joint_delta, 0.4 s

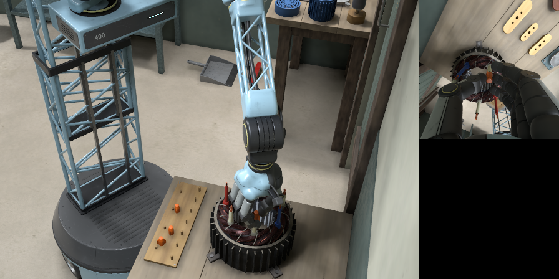R joints -22 65 -38 80 -133 -51 -104, 849 -10 1035, 1 1 -100, -29 -96 -1, 11, tips 0 -17 175, 30 12 176, 0 17 178, -30 13 176. Torso joints 759. Base. Camera 1484 -677 2140, -57 46 -68, 62 78 1

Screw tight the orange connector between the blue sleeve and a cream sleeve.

R458532422502580466887489t500507497i500500500m500494498r500500501 B500500500
